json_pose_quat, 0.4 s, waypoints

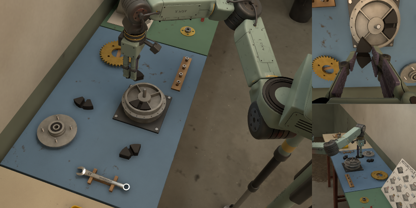R 690 -21 147, 2 -1 -100, -11 99 -1, 35. Base. Camera 337 621 903, 23 -57 -79, -89 -46 8
{"arm": {"position": [0.690, -0.021, 0.147], "rotation": [0.009, -0.054, 0.998, -0.004], "gripper": 0.035}, "base": [0.000, 0.000, 0.000]}

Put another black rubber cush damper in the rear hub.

{"arm": {"position": [0.633, -0.035, 0.139], "rotation": [0.003, -0.076, 0.997, -0.003], "gripper": 0.032}}
